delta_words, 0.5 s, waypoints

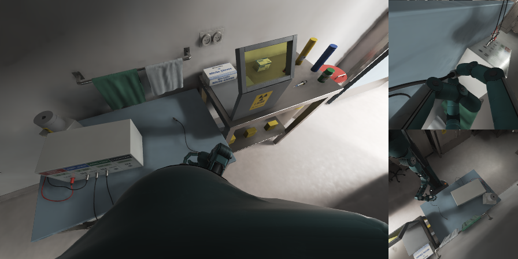R -45 753 238, -86 51 3, -51 -86 1, 21, tips 0 29 105, 13 8 150, -10 6 148. Base. Camera 822, 0 86 51, 100 0 0

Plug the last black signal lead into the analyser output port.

R left 108 up 1 near 54 ccw 11 close 14i484490489m516491489 B500500499
